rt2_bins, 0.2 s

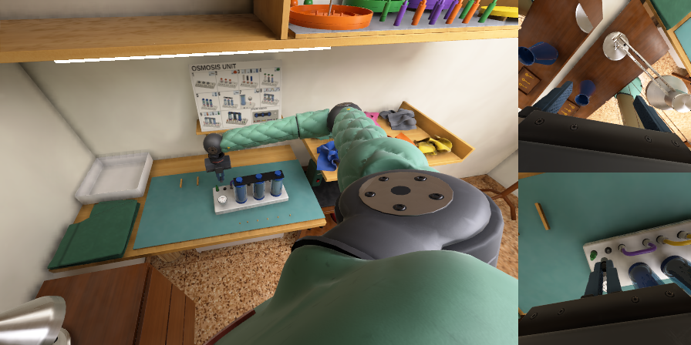R 709 -350 132, 1 0 -100, -49 -87 -1, 8. L 469 495 514, 0 0 -100, 0 -100 0, 110. Base. Head -43 46. Camera 118 -54 839, 50 -47 -73, -68 -73 0

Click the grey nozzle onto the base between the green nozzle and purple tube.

0 126 123 114 128 128 128 254 129 128 128 128 128 128 0 128 128 128 128 128
